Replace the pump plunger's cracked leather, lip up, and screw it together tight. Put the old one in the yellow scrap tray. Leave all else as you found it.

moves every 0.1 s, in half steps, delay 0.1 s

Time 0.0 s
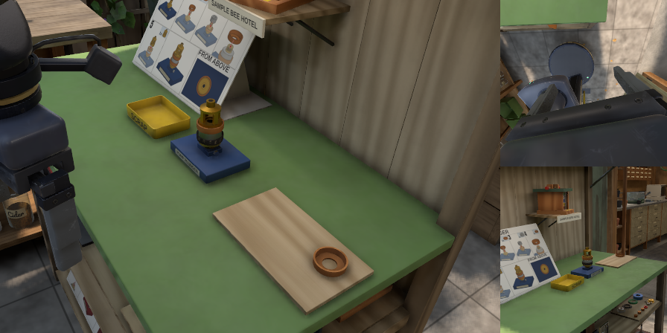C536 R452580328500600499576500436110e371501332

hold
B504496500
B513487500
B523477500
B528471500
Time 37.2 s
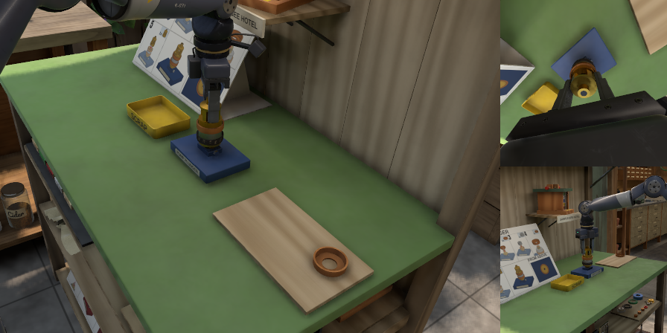C536 R487619457500600499545499411043e439536391

R501490496503384501500
R501490496503384501500
R501490496501386502500
R501490496501384502500
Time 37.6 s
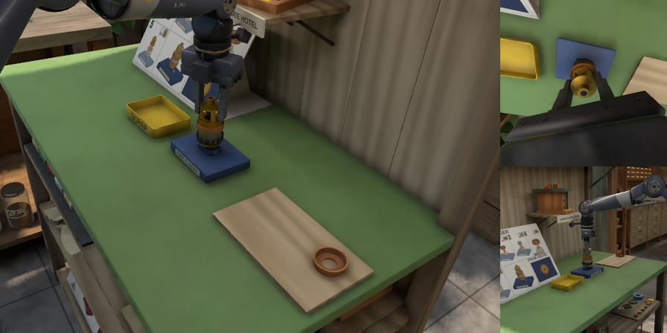C536 R487619457501600499597499477043e439536391

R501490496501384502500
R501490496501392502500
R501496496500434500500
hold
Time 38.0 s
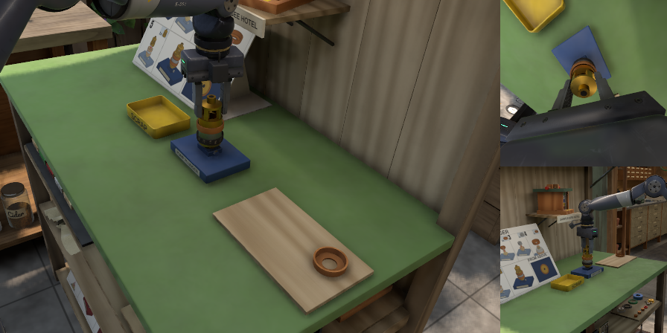C536 R487618457500600500588500547043e439536391

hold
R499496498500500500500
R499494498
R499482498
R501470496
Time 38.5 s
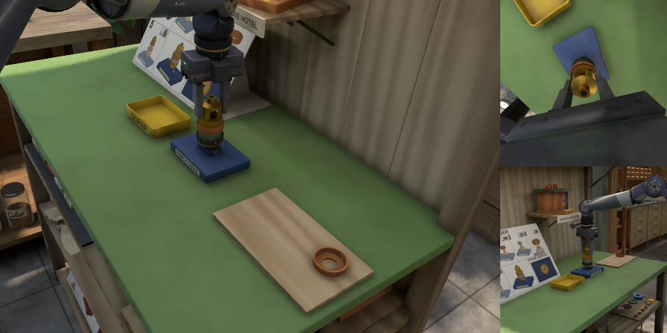C536 R487617457500600500588500548043e439535391

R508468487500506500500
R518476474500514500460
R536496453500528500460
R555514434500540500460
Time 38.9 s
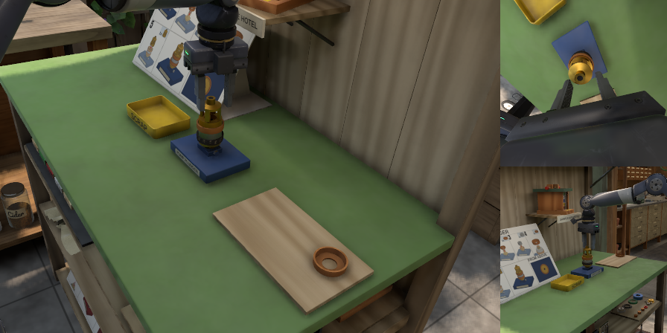C536 R491613451500600500593500538039e440533387

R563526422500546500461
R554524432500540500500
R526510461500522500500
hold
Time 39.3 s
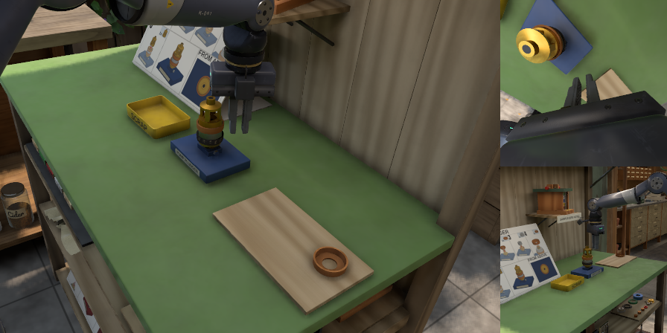C536 R502617439499600500599501512008e445532382

R499498498
R499498498500500500540
R494484502500500500540
R489464510500500500540
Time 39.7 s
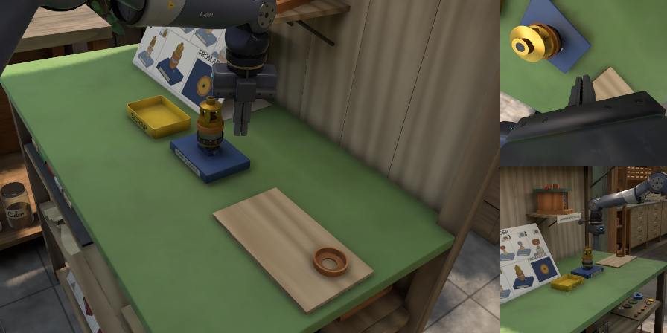C536 R502617438499600500599501511007e446532382

R479448524500500500540
R465440540500500500540
R453452553502500499533
R444474564
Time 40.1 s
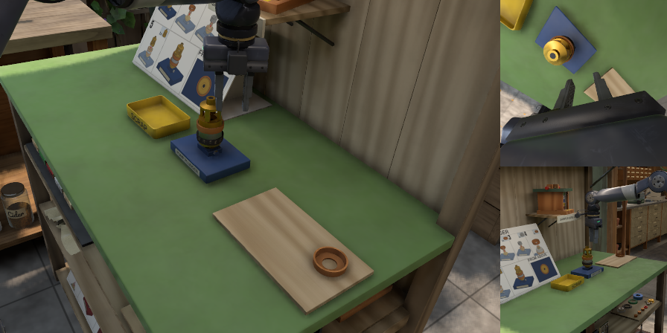C536 R495605447500600500599500511047e441530384

R451504558500500500500
R465528540
R483544517
R493552505
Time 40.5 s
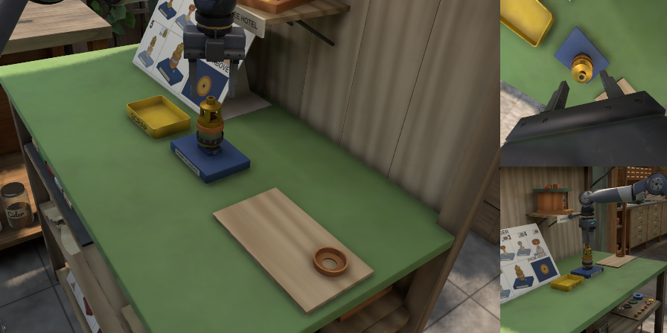C536 R487608456500600500599500511062e438533389

R499550498
R499536498502500499460
R499520496500500500460
R499508496500500500460
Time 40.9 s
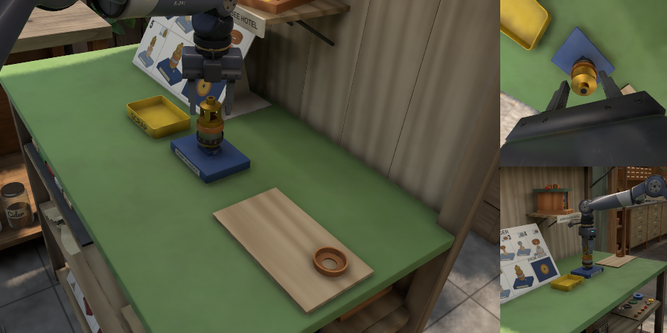C536 R487618457500600500599500511050e439536391

R501502497500500500460
R499498498500500500460
R499498498500500500490
R499498498500500500490
R499498498500468500490
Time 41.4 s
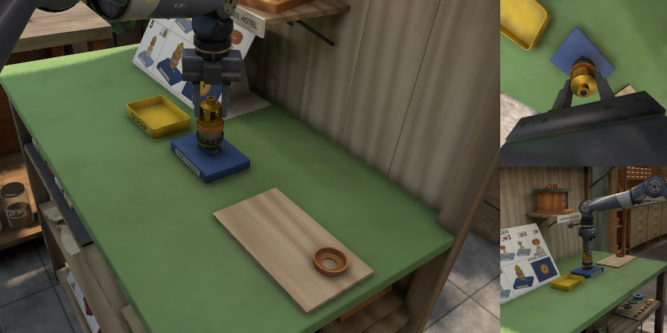C536 R487619457500600500599500511043e439536391

R499496498500420500500
R499494498500390500500
R499492498502380499500
R501490497501410497500
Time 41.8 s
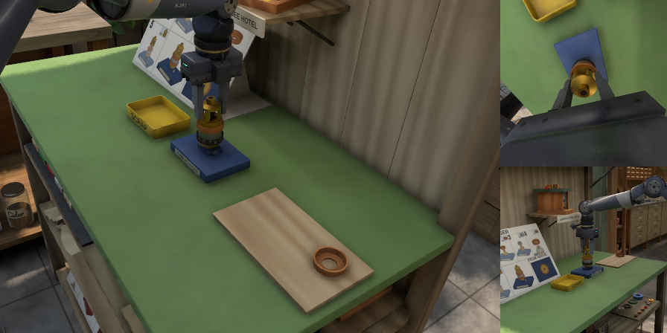C536 R487618457500600500576500564043e439536391

R501492497500456500500
hold
hold
R499480498
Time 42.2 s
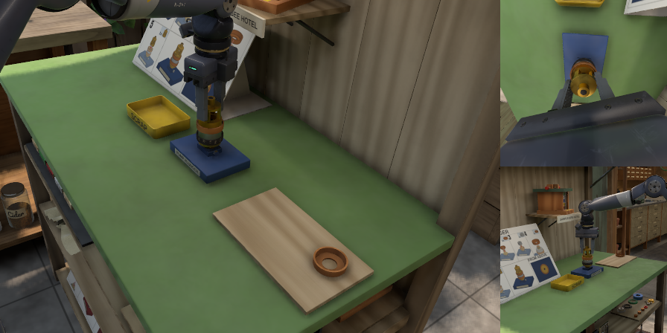C536 R487618457500600500555500584043e439536391

R501468496
R509456488502506499500
R518470474502518499500
R536494453500536500500
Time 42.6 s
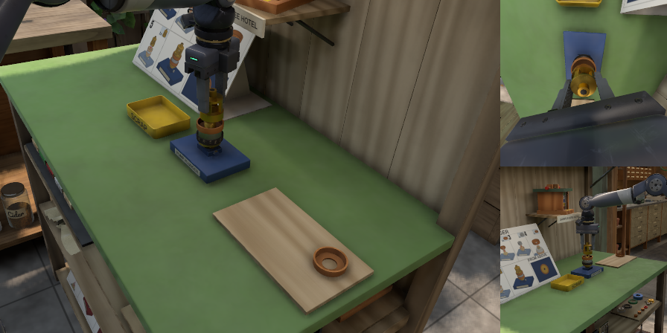C536 R489612454500600500559499581043e439533389

R552514432498548501500
R563524420500556500500
R564526418500560500500
R565526420500560500500
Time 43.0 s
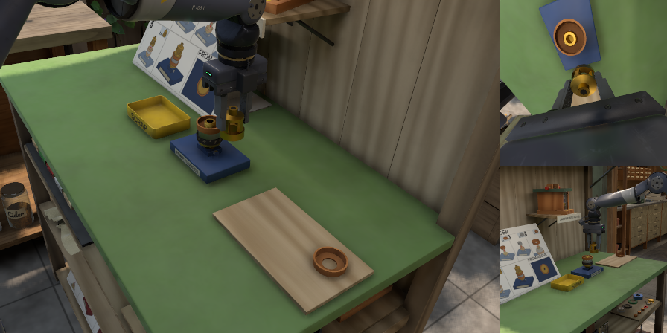C536 R500616441500600500583500556043e443532384

R567526419500560500500
R566526417500560500500
R564526418500560500500
R562526418500560500500
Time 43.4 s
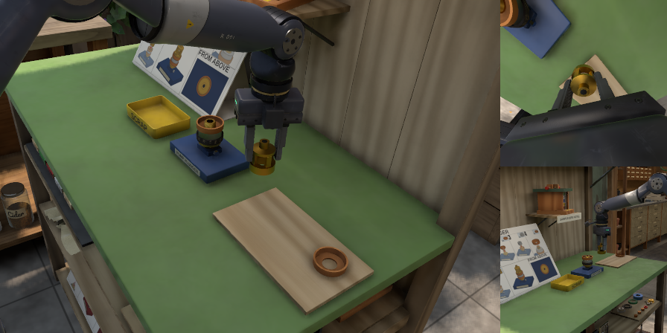C536 R516624421500600500600500507043e453533375

R565528420500560500500
R562528423500558500500
R557532429498554501500
R538536452497536499500
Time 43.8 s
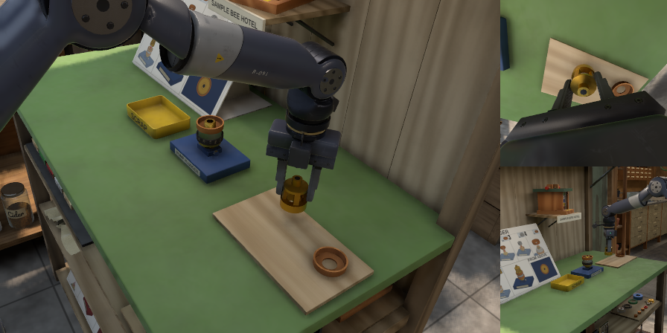C536 R530631405499600500593501464043e462539368

R518540474499516498500
R503530490
R499520496500502500514
R498506501
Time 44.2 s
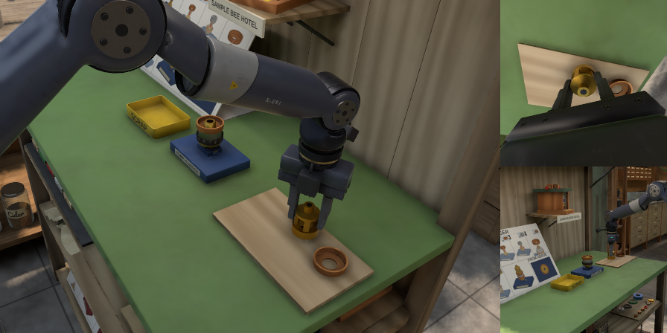C536 R533638401500600500590500457043e465542367

R498504501
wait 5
R497498499
hold
hold
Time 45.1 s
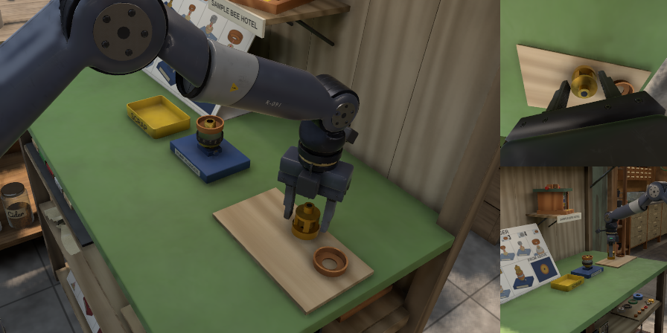C536 R532639402500600500590500456057e465542368

R497472499
R498446501
R494426506
R486422514500500500504
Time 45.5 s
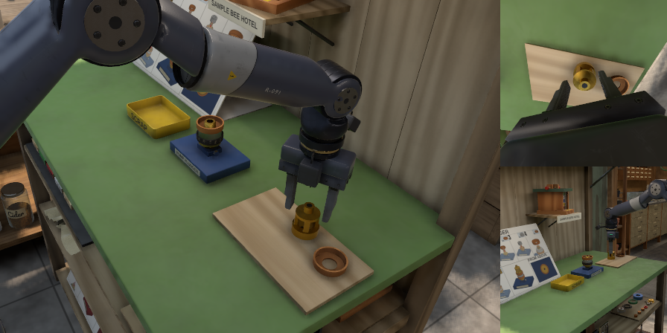C536 R532629402500600500590500456057e462538367

R468438535500504500500
R449462559500508500500
R435480574500508500500
R431484580500508500505
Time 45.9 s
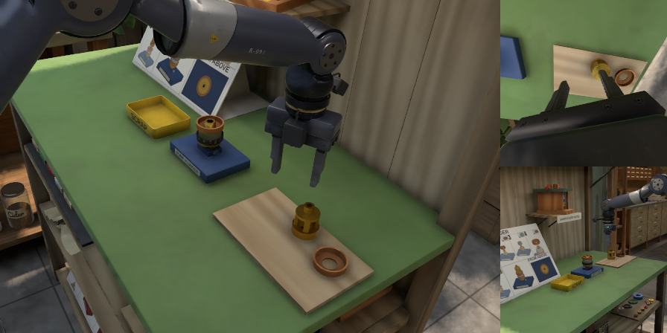C536 R522619414501600500588499453061e455533371

R430484582501510502500
R430482582501510502500
R432484582500510500500
R430484582500510500504
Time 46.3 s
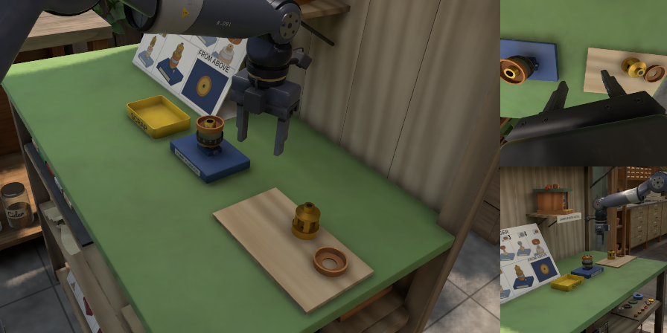C536 R507616432500600500584499446066e447531379

R429484581502508499500
R431484580503508501500
R434488577501508502500
R441496568500508500500
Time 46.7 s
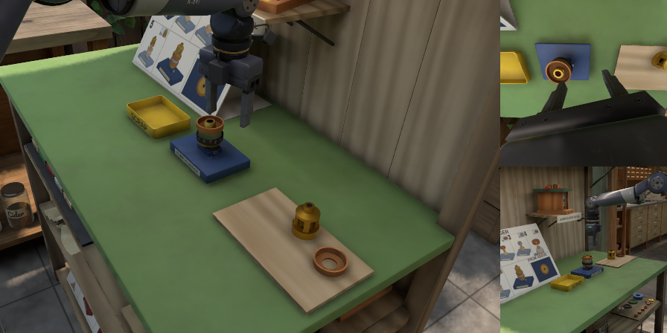C536 R492613450500600500580500441070e441533387

R460512544500506500500
R480526522
R494520506
R498506501
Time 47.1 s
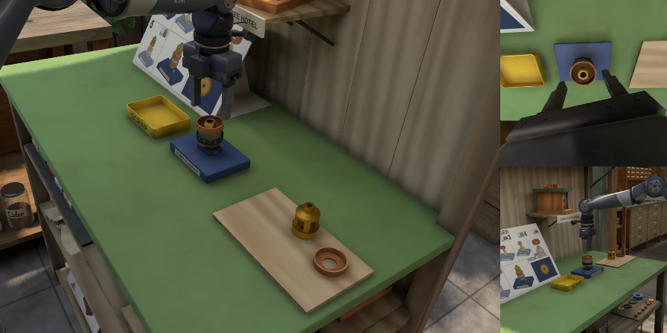C536 R487617457500600499579500438070e439536391

hold
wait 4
R501498496
hold
hold
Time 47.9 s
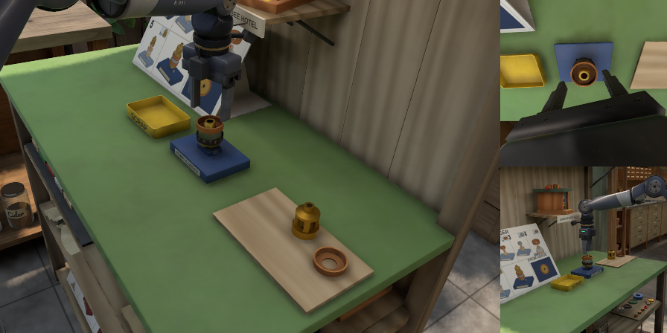C536 R487617457500600500579500438070e439536391

hold
R499520498500500500496
R499538498
R499538498
R499526496
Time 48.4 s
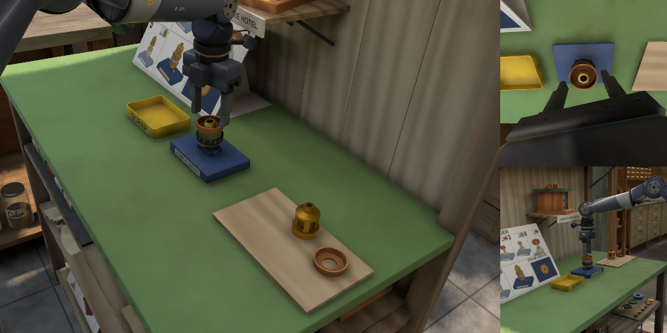C536 R487623457500600499579500438066e440538392

R499512496502500499500
hold
R499498498
R499500498500500500460
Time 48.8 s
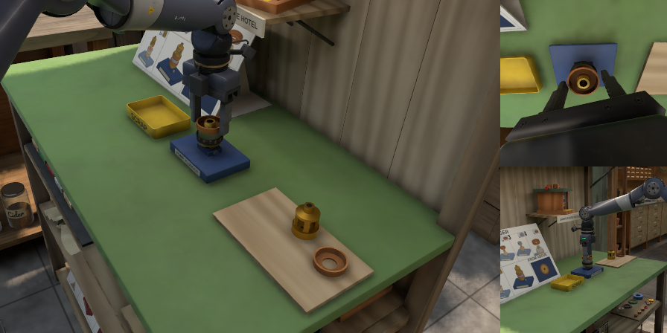C536 R487625457500600500579500438066e440538392

R499498498500500500460
R499498498500500500460
R499498498500500500460
R499498498500500500490
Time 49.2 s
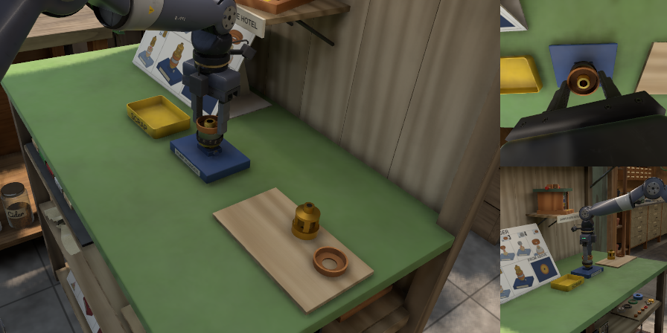C536 R487625457500600500579500438056e440538393

R499498498500500500490
R501498497500500500490
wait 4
R499486498
R499472498
R499466498
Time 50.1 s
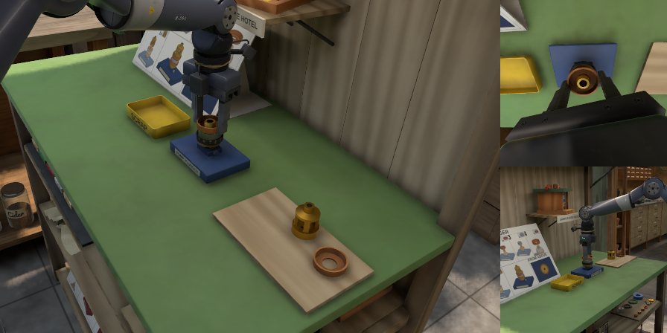C536 R487624457500600500579500438056e440537392

R501468496
R503470486
R509478471
R518500445
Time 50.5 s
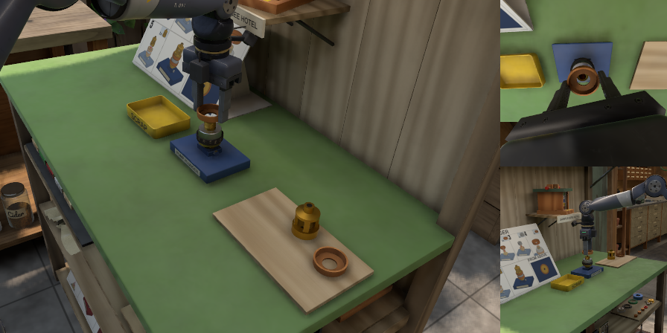C536 R487617455500600500579500439056e439534389

R529520420
R535530407
R534532405
R533532403
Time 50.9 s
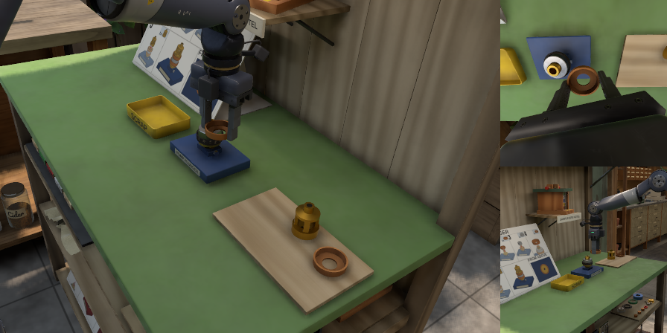C536 R494622438500600500579500439056e442528380

R535534401
R535534402
R533534403
R534536405
